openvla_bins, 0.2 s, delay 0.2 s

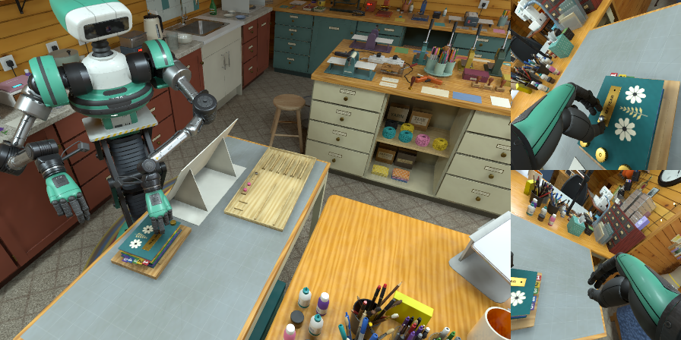R -502 135 957, 14 89 43, 64 25 -72, 4, tips 15 37 124, 23 56 126, 6 56 126, -10 40 66, -21 39 60. L -347 204 1171, -4 79 61, -45 -56 70, 19, tips 15 -30 124, 24 -64 125, 6 -64 125, -10 -40 66, -22 -39 60. Base. Camera 977, 1 -79 -61

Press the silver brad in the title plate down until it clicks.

128 128 128 128 128 128 10 128 128 128 128 128 128 128 128 128 128 128 128 128 128 128 131 133 125 119 130 123 50 128 128 128 128 128 128 128 128 128 128 128 128 128 128 128 128 128 128
